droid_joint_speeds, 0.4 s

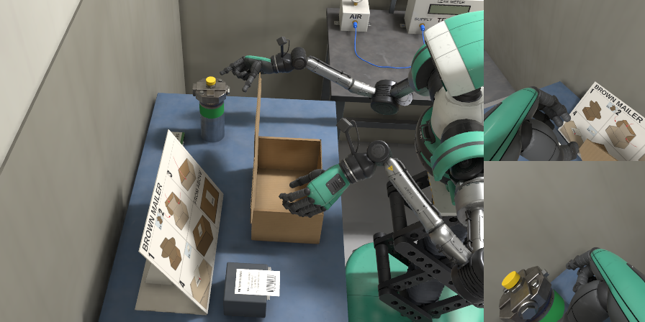R joints 27 26 4 97 33 -45 70, 672 -313 192, 67 64 -37, 69 -72 -1, 70, tips 15 -12 123, 16 102 125, 6 43 74, -10 40 66, -22 39 60. L joints 61 87 -26 136 54 -84 127, 489 319 372, 70 -33 -63, -42 -91 0, 31, tips 15 -24 124, 21 -70 125, 4 -70 126, -12 -71 122, -27 -73 109. Torso joints 240. Base. Camera 536 1269 1433, 5 -70 -71, -100 -7 1

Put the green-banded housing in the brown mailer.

[-0.27, 0.07, -0.07, -0.31, 0.84, 0.83, -0.52, 0.25, 0.000, 0.000, 0.000, -0.001, 0.002, 0.001, 0.000, 0.000, 0.000, 0.000, 0.000, 0.000, 0.000, 0.000, 0.000, -0.01, 0.02, 0.00, 0.00, 0.01, 0.02, 0.00, 0.68, 0.000, 0.000, 0.000, 0.000, 0.000, 0.000, 0.000, 0.000, 0.000, 0.000, 0.000, 0.000, 0.000, 0.000, 0.000, 0.000, 0.000, 0.000, 0.000]
